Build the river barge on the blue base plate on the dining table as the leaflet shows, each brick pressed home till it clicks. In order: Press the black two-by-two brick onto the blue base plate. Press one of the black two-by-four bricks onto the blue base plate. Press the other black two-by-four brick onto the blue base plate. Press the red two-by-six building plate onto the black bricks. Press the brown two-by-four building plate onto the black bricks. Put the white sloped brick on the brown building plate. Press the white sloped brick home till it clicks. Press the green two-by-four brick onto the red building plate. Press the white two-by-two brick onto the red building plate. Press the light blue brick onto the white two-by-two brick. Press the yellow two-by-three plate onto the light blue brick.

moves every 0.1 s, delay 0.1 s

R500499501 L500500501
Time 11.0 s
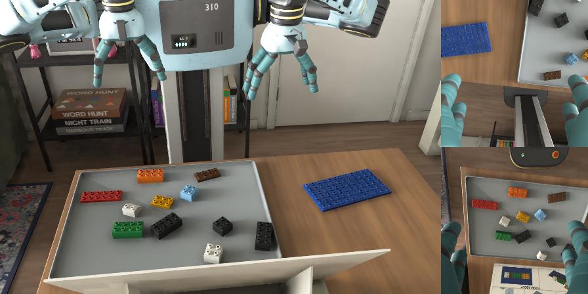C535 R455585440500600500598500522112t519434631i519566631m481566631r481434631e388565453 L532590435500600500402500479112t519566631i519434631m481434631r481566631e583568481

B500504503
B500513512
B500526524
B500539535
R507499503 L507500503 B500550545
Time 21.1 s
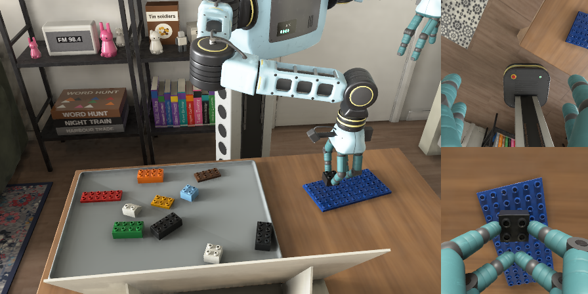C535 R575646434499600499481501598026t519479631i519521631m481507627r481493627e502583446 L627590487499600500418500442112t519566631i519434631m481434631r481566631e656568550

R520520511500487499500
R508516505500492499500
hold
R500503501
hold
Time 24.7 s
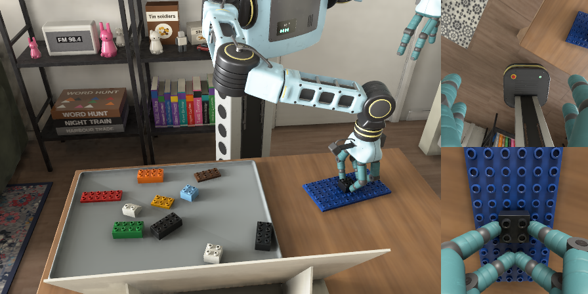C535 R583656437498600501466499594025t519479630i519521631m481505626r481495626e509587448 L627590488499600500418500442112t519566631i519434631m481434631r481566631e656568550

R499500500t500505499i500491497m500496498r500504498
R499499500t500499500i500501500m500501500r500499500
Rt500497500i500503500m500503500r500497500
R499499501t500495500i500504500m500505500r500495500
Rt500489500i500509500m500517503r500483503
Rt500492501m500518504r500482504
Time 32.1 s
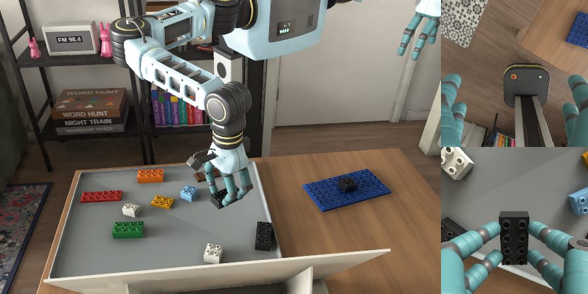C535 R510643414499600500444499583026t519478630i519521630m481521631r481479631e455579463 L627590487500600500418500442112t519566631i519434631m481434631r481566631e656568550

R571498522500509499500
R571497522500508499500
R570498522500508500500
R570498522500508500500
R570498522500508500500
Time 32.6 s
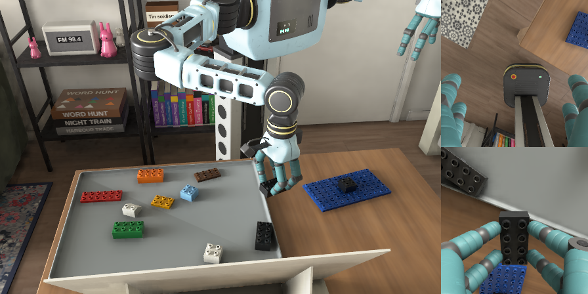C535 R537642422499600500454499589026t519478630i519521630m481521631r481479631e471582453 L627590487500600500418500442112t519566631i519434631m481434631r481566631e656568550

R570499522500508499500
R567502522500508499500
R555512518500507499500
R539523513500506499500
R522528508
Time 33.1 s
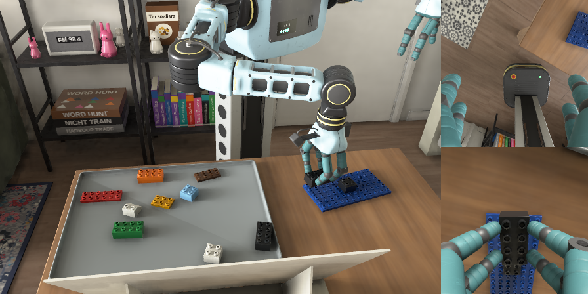C535 R563644430499600501463499593026t519478630i519521630m481521631r481479631e490585447 L627590487499600500418500442112t519566631i519434631m481434631r481566631e656568550

R510527504
R503519502
hold
hold
hold
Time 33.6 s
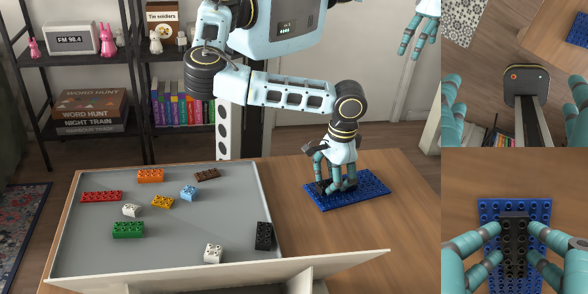C535 R567652431499600501466499594026t519478630i519521630m481521631r481479631e493588448 L627590487499600500418500442112t519566631i519434631m481434631r481566631e656568550

R499500501
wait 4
R499500500
hold
hold
R499499501
hold
hold
hold
R502500502500501500500
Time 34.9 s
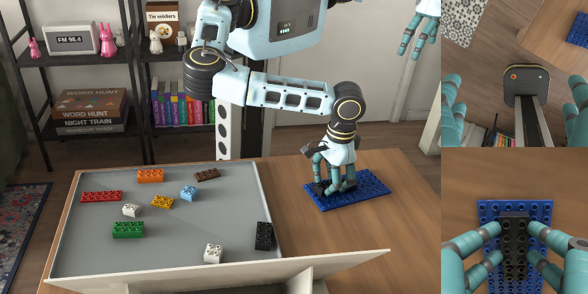C535 R566652431500600501466499594026t519478630i519521630m481521631r481479631e492588448 L627590487499600500418500442112t519566631i519434631m481434631r481566631e656568550

R503501503
R504502503
R502503503
R501504502
R500504501
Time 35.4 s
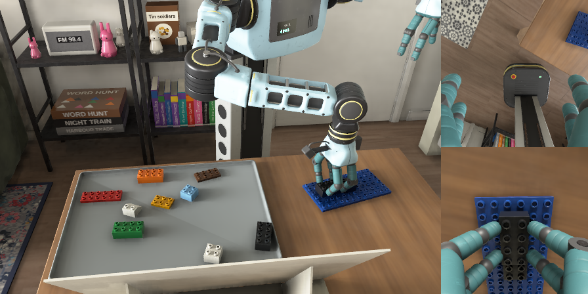C535 R567653431499600501466499594026t519478630i519521630m481521631r481479631e493589448 L627590487499600500418500442112t519566631i519434631m481434631r481566631e656568550

R500503501
hold
hold
R500505501499500500500t500513495i500478491m500477490r500524490
R500508501t500518493i500472487m500471486r500530486
R499512501i500471487m500470486e502501500
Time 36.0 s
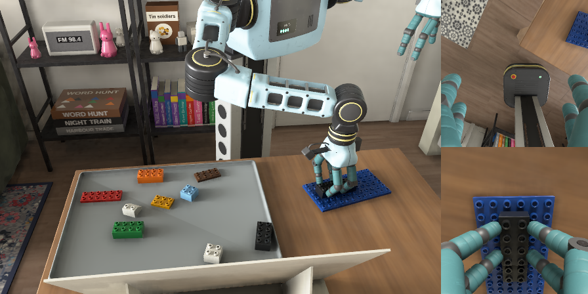C535 R567654431500600500466500594025t519479630i519521630m481521630r481479630e493589448 L627590487499600500418500442112t519566631i519434631m481434631r481566631e656568550

R499514501r500530486
R499514501
Rt500518493
hold
R499511501500500501500
hold
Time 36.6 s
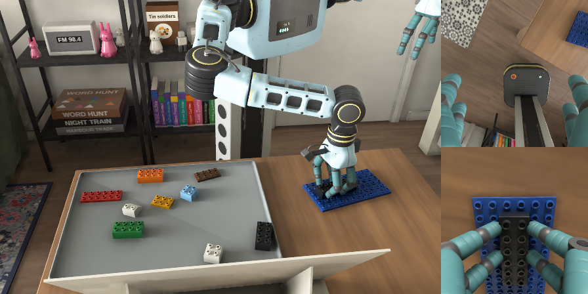C535 R567655431500600499466501594025t519479629i519521630m481520630r481479630e494589448 L627590488499600500418500442112t519566631i519434631m481434631r481566631e656568550

hold
R499505501
R499501501t500514496i500478491m500477491r500523491
R500499501t500505499i500492498m500492498r500508498
R500499501t500499500i500501500m500501500r500499500
Rt500497500i500503500m500503500r500497500
Rt500495500i500504500m500504500r500495500
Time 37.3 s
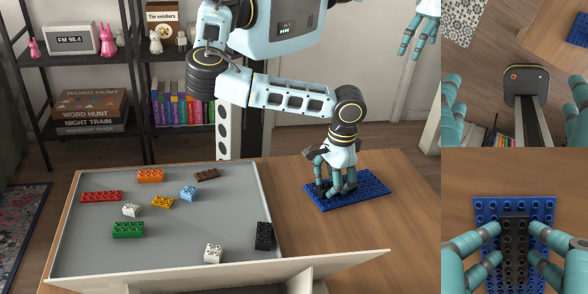C535 R568655431499600500466500594029t519477630i519523630m481523631r481477631e494589448 L627591487499600500418500442112t519566631i519434631m481434631r481566631e656568550

Rt500493500i500506500m500507500r500493500
R499499501t500495501i500506500
hold
Rt500499501i500502501
R500497501
R500487501500499500500
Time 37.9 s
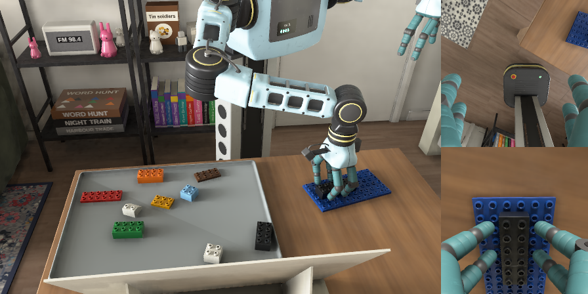C535 R567655431499600500466500594042t519471631i519529631m481530631r481471631e493589448 L627590487499600500418500442112t519566631i519434631m481434631r481566631e656568550

R498476499500496500500
R490469493500489500500
R480469485500482500500
R471477478500477500500
R464485472500475500500
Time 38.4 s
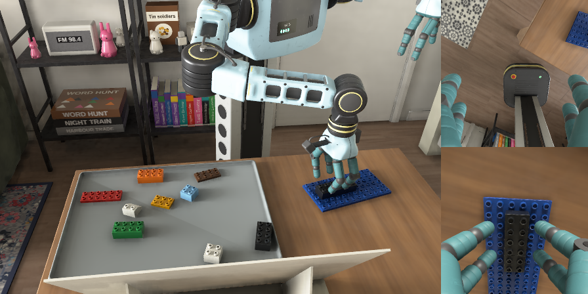C535 R564646429500600500455500589042t519471631i519529631m481530631r481471631e489585448 L627590487499600500418500442112t519566631i519434631m481434631r481566631e656568550

R460492469500474500500
R459496467500474500500
R458497467500474500500
R458498467500474500500
R458498467500474500500
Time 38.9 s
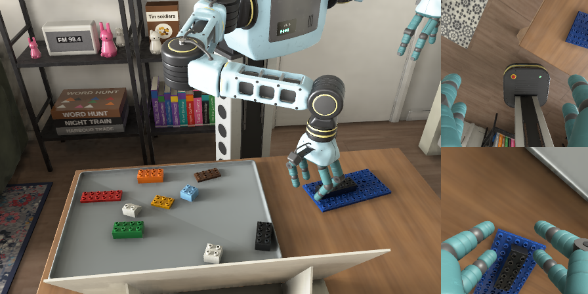C535 R549643416500600500428500569042t519471631i519529631m481530631r481471631e479583450 L627590487499600500418500442112t519566631i519434631m481434631r481566631e656568550

R458498467500473500500
R458497467499473501500
R459497468499473501500
R459500468499474501500
R461504470500475500500
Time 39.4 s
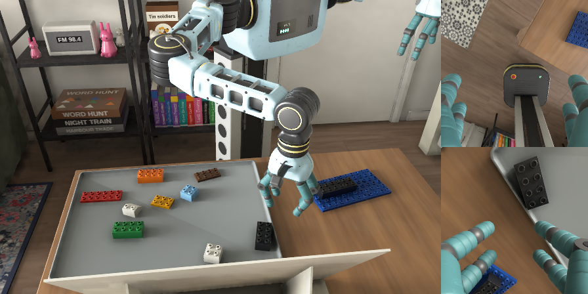C535 R533643403500600500408500539042t519471631i519529631m481530631r481471631e474582452 L627590487499600500418500442112t519566631i519434631m481434631r481566631e656568550

R470513477500477500500
R481518486499481500500
R491516494499487500500
R496510498
hold
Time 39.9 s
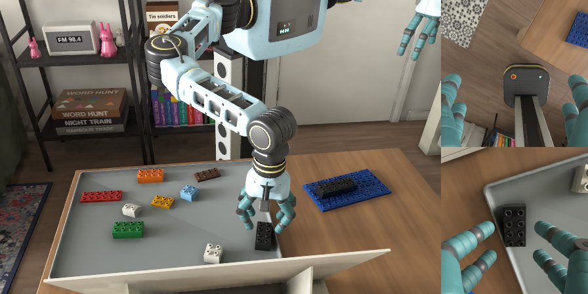C535 R524648395500600500401500514042t519471631i519529631m481530631r481471631e473583452 L627590487499600500418500442112t519566631i519434631m481434631r481566631e656568550

hold
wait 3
R501499502
R502498502
hold
hold
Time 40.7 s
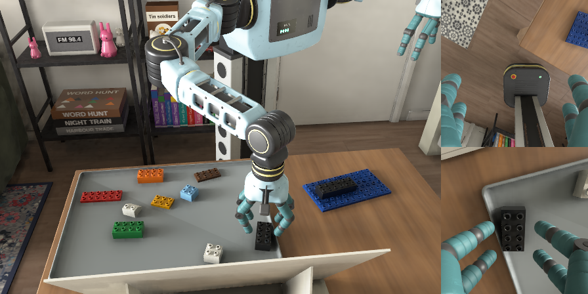C535 R524648395500600500401500513042t519471631i519529631m481530631r481471631e473583452 L627590487499600500418500442112t519566631i519434631m481434631r481566631e656568550

hold
hold
R500507501
R500515501500501500500
R500520501
R500519501t500506500i500493500m500495501r500505501
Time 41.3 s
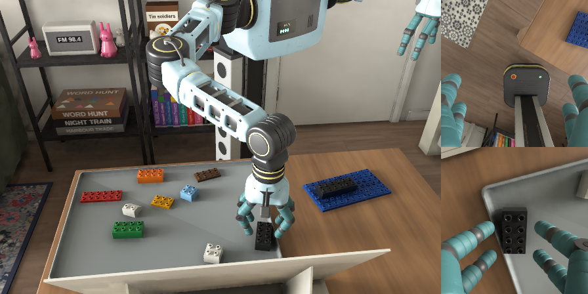C535 R524652395500600500401500513042t519471631i519529631m481530631r481471631e474585452 L627590487499600500418500442112t519566631i519434631m481434631r481566631e656568550

R501513501t500512500i500488500m500489501r500511501
R500507501m500489500r500511500
Rt500505500i500494500m500495500r500505500
R500501502i500496499r500502499
Rt500506498i500490497m500492498r500508498
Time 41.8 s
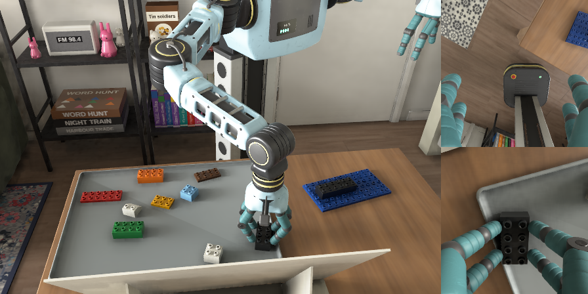C535 R524655395500600500401500513027t519479631i519522632m481523631r481478631e474586452 L627590487499600500418500442112t519566631i519434631m481434631r481566631e656568550

Rt500510496i500484494m500485495r500515495
Rt500512496i500481493m500482494r500518494
Rr500517494
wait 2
R500489502
R502478503500501501500
R511465508500507500500e500486498
R522461515500514501500e504486497
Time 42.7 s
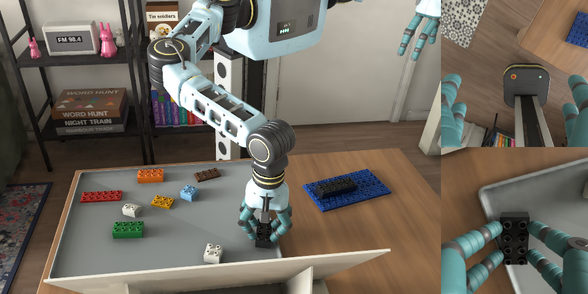C535 R525650396500600500401500515026t519479631i519522631m481521631r481479631e474584452 L627590487499600500418500442112t519566631i519434631m481434631r481566631e656568550

R537469526500520500500
R549481534500524501500
R558491539500526500500
R562496541500526500500
R563497542500526500500
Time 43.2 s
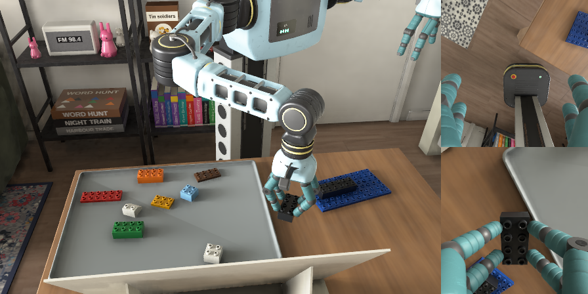C535 R543643407499600499410500544026t519479631i519522631m481521631r481479631e479582450 L627590487499600500418500442112t519566631i519434631m481434631r481566631e656568550

R563498543501526500500
R562498544501527500500
R562498544501527500500
R562498543500527500500
R562498543500527500500
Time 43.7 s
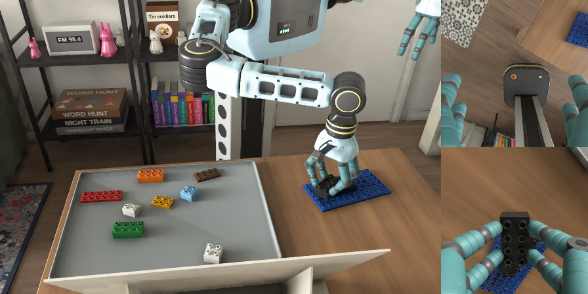C535 R567642423499600500431499572026t519479631i519522631m481521631r481479631e494584447 L627590487500600500418500442112t519566631i519434631m481434631r481566631e656568550

R562498542500527500500
R560501541500526500500
R551511535500524500500e548504506
R538522527500521499500e537509507
R523528517500515499500
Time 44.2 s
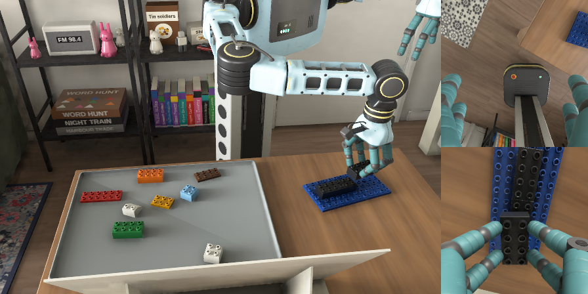C535 R588645438498600501459498591026t519479631i519522631m481521631r481479631e513586448 L627591487499600500418500442112t519566631i519434631m481434631r481566631e656568550

R510528509
R503520504
hold
hold
hold
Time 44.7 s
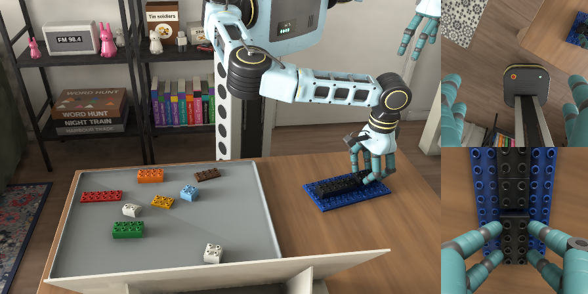C535 R591652440499600501466498594026t519479631i519522631m481521631r481479631e516589449 L627590487499600500418500442112t519566631i519434631m481434631r481566631e656568550

hold
hold
hold
R499500500
R498500500
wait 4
R498500500
R496500499499500499500
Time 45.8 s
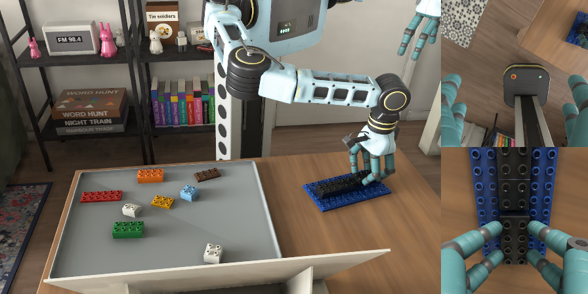C535 R591652440499600501465499594026t519479631i519522631m481521631r481479631e516589449 L627590487499600500418500442112t519566631i519434631m481434631r481566631e656568550

R496501499
R496503500
R498504501
R499504501
R500503501
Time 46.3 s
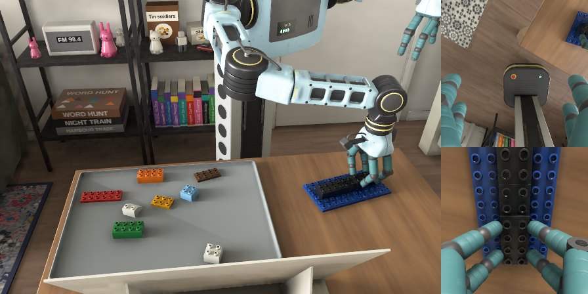C535 R590653439500600500465500594026t519479631i519522631m481521631r481479631e514590449 L627590487499600500418500442112t519566631i519434631m481434631r481566631e656568550

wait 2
R500499501
R500498501
R500498501499500499500
hold
R499500501
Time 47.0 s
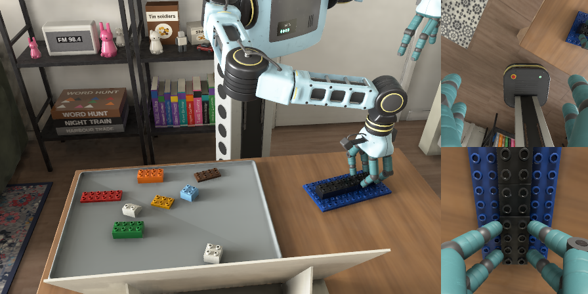C535 R590653439500600500465500594026t519479631i519522631m481521631r481479631e514590449 L627591487499600500418500442112t519566631i519434631m481434631r481566631e656568550

R499502501500500500500
hold
hold
hold
R499505501t500513495i500478491m500480492r500519492
R499509501t500520492i500468485m500470486r500529487
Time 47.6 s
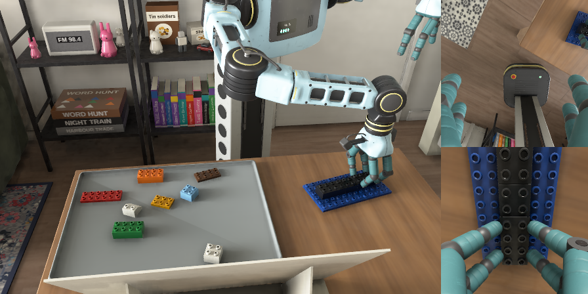C535 R590654439500600500465500594026t519480631i519521631m481521631r481479631e514590449 L627590487499600500418500442112t519566631i519434631m481434631r481566631e656568550

R499512501t500521491i500467483m500469485r500531485
R499514501m500469485
R499514501
hold
hold
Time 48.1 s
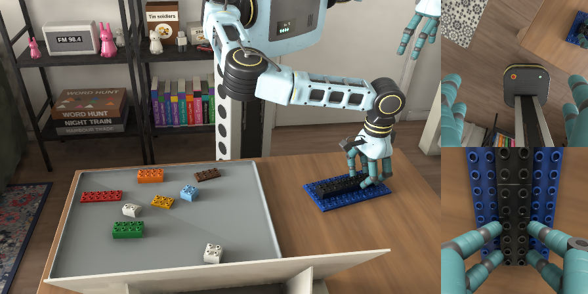C535 R590655440501600499465501594025t519480630i519521631m481521631r481479631e514590449 L627590488499600500418500442112t519566631i519434631m481434631r481566631e656568550

hold
R499505500
R499499500t500516494i500475490m500476490r500524490
R499498500t500506499i500491498m500492498r500509498
Rt500499500i500501500m500501500r500499500
R499499501t500496500i500503500m500503500r500496500
Rt500495500i500504500m500504500r500495500
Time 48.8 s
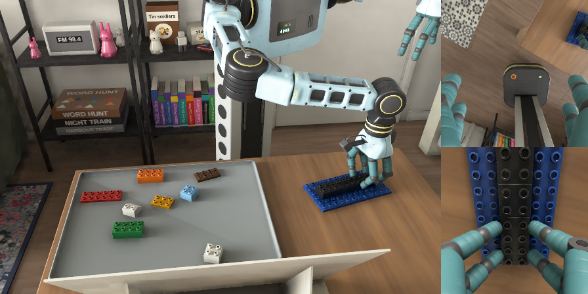C535 R590655439500600500465500594028t519479631i519523631m481523631r481478631e514590449 L627591487499600500418500442112t519566631i519434631m481434631r481566631e656568550

Rt500492500i500506500m500506500r500492500
Rr500494500
Rt500496501
R500498501
R500494501
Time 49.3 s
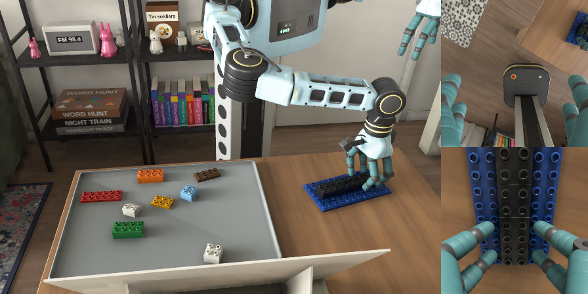C535 R590655439500600500465500594042t519470631i519529631m481529631r481471631e514590449 L627590487499600500418500442112t519566631i519434631m481434631r481566631e656568550

R500488501
R499483501
R499482501
R499486501
hold
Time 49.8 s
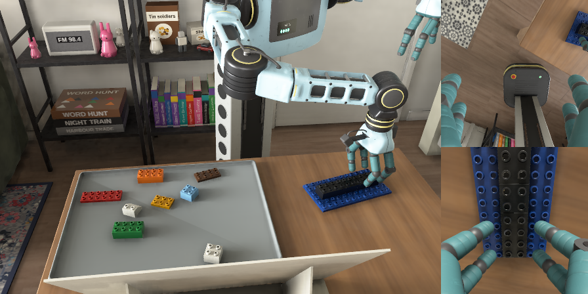C535 R590650440500600500465500594043t519470631i519529631m481529631r481470631e514588448 L627590487499600500418500442112t519566631i519434631m481434631r481566631e656568550

hold
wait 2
Rm500501500
Rt500495501i500506501m500506501r500495501
Rt500483503i500517503m500518503r500483503
Rt500474502i500529502m500529502r500471502
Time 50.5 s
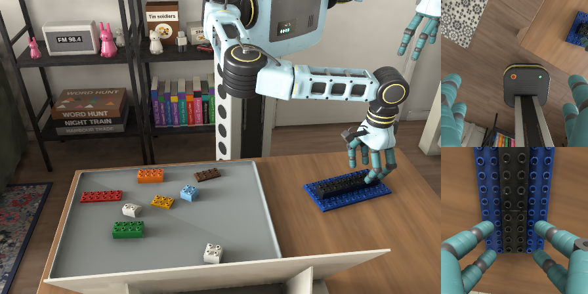C535 R590649440500600500465500594047t519468632i519532632m481532631r481468631e514588448 L627590487499600500418500442112t519566631i519434631m481434631r481566631e656568550

Rt500470498i500531499m500531499r500469499
Rt500479497i500523497m500523497r500477497
hold
hold
hold
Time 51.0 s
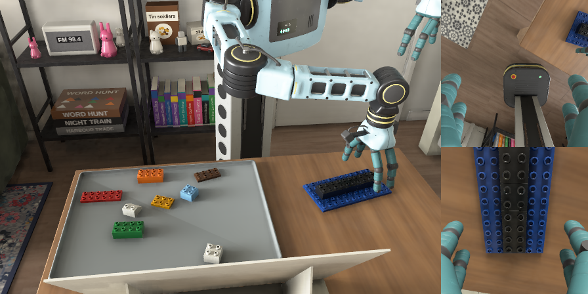C535 R590649440500600500465500594112t519435631i519564632m481565631r481436631e514588448 L627590487499600500418500442112t519566631i519434631m481434631r481566631e656568550

R498487500t500505500i500495500m500494500r500506500
R494476500500501500500t500512500i500488500m500488500r500512500
R479471499500502500500m500488500r500512500
R460475498500503500500t500511500i500489500m500489500r500511500
R442485497500503500500t500511500i500490500m500489500r500511500
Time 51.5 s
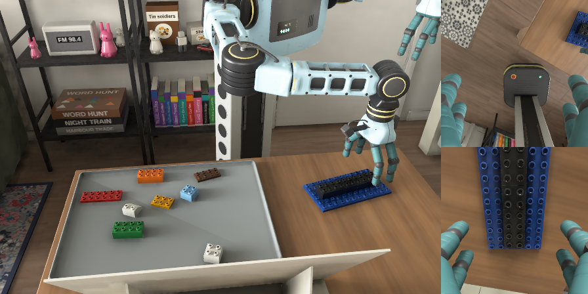C535 R587642439500600500466500594093t519446631i519555632m481555631r481446631e509585447 L627591487499600500418500442112t519566631i519434631m481434631r481566631e656568550

R430493496501503500500t500511497i500489498m500489497r500511496
R424499496501504500500t500511491i500490493m500489492r500511491
R422501496501504501500t500514484i500488487m500486486r500514485
R422502497501504501500t500514484i500484483m500484484r500515484
R422502497501503501500t499512487i500486485m500487486r500513487
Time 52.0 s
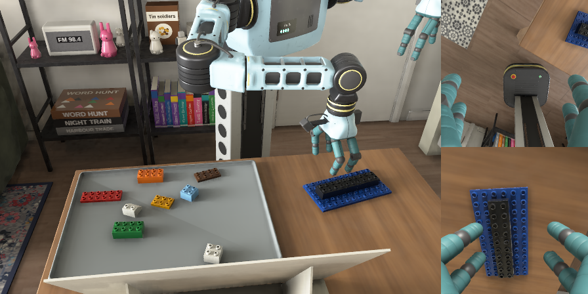C535 R561640437501600499471501596058t519465620i519539624m481537623r481463622e481583449 L627590487499600500418500442112t519566631i519434631m481434631r481566631e656568550

R422503497501503501500t500500499i500495497m500498498r500502499
R421502496501504501500t500508497i500489496m500489496r500512496
R421503496501504501500t500502499i500498499m500498499r500503499
R421502496500504501500t500510493i500486492m500486492r500514492
R422502497500504501500t500512491i500481487m500481487r500518487
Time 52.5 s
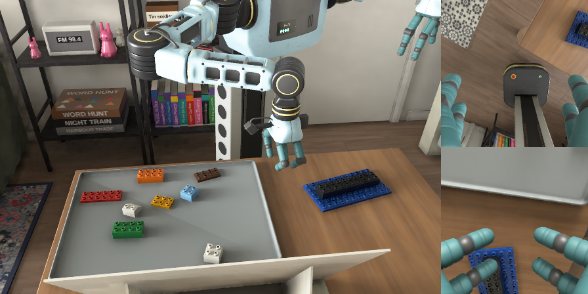C535 R531641435501600500476500597033t519475612i519525614m481524613r481476613e456579462 L627590487499600500418500442112t519566631i519434631m481434631r481566631e656568550

R422502497500504501500t500500499i500500498m500501498r500499498
R422502497t500493503i500509502m500509502r500491502
R422502497501503501500e466487549
R422501497500504501500i500508502m500508502e472488549
R423501497500504501500e478491545
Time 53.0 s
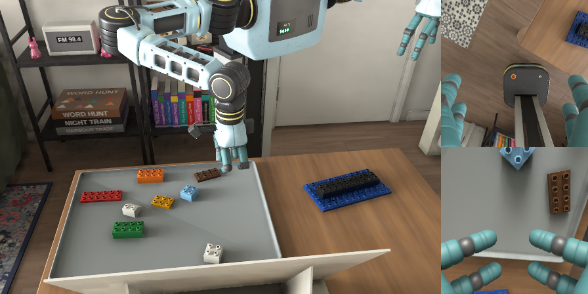C535 R501642433501600500480500598033t519474611i519524611m481524611r481476610e440573482 L627590487499600500418500442112t519566631i519434631m481434631r481566631e656568550

R423502497500504501500r500498500e483491541
R423502497500504501500e487492537
R423502497500504501500e490492533
R423502497500504501500e492495529
R423502497500504501500
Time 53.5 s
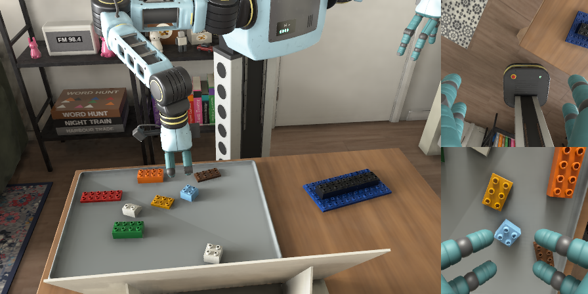C535 R471643431501600501485500599036t519474611i519526611m481526611r481474611e434570497 L627590487499600500418500442112t519566631i519434631m481434631r481566631e656568550

R423501496
R423501497500503501500
R424502497500503501500
R431508497499504501500e499505503
R441516498
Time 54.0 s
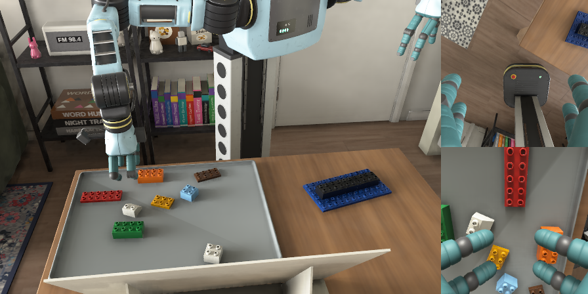C535 R442644429501600501489499599036t519474611i519526611m481526611r481474611e433569502 L627590487499600500418500442112t519566631i519434631m481434631r481566631e656568550

R460523499499503501500
R478526500
R492520500
hold
R500504501
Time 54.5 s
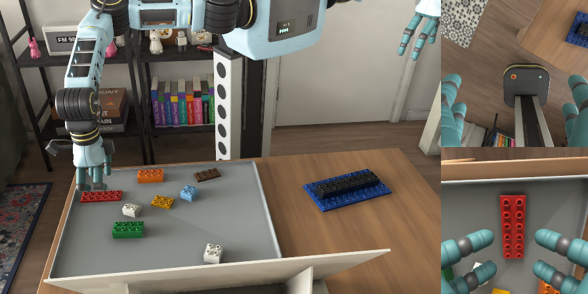C535 R429653428501600501493499600036t519474611i519526611m481526611r481474611e433571500 L627590487499600500418500442112t519566631i519434631m481434631r481566631e656568550

R500501501
hold
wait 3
R501499501
R502499502
hold
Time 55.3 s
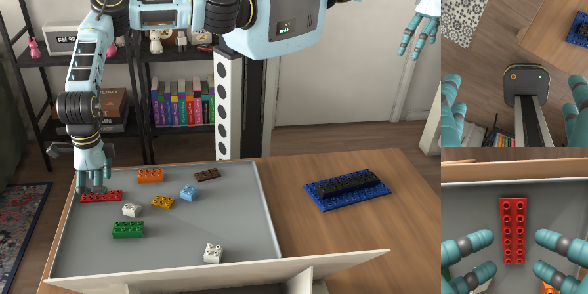C535 R429654428501600500493500600036t519474611i519526611m481526611r481474611e433571500 L627590487499600500418500442112t519566631i519434631m481434631r481566631e656568550

hold
hold
R500499501
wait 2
R500509500
R499520500500501501500
R499527500
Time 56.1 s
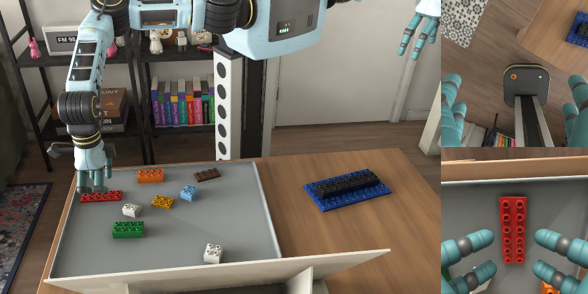C535 R429655428501600500493500600036t519474611i519526611m481526611r481474611e433572499 L627590487499600500418500442112t519566631i519434631m481434631r481566631e656568550

R499526500
R500518501
hold
hold
Rt500503498i500497498m500497498r500504498
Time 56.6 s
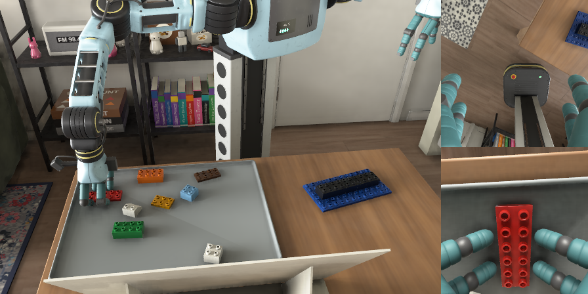C535 R429663428500600501493499600036t519474611i519526611m481526611r481474611e434573496 L627590487499600500418500442112t519566631i519434631m481434631r481566631e656568550

hold
Rt500504499m500497499r500504499
Rt500505500i500496500m500496500r500505500
Rt500505500i500495500m500495500r500505500
Rt500505500i500495500m500495500r500505500
